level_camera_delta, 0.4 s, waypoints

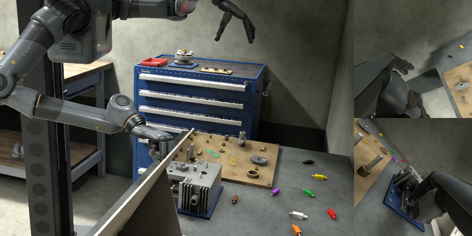R -11 479 986, 24 89 -39, 85 -39 -36, 0, tips 17 37 123, 24 55 124, 6 45 63, -14 43 56. L 211 159 1391, 0 100 0, -100 0 9, 96, tips 17 13 122, 29 -106 123, 6 -107 125, -18 -107 121. Base. Camera 522, 1 32 95, 100 -4 0

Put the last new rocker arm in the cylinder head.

R508498497504500516500t504515494i499486494m500500500r500500500 L500500500 B500500500
